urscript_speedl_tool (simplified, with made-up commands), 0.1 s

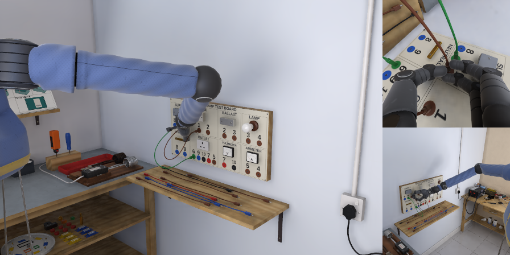R -47 498 1999, -3 39 92, -24 -90 37, 0, tips 0 -10 160, 15 15 162, -15 1 158. Base. Camera 1577, 0 24 97, 100 1 0

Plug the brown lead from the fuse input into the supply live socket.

speedl(in_tool([0.000, 0.000, 0.000, 0.00, 0.00, 0.00]), a=5)
rq_move(255)
set_thumb([0.000, 0.011, -0.010])
set_index([0.000, -0.009, -0.010])
set_middle([0.000, -0.011, -0.011])
set_base([0.000, 0.000, 0.00])
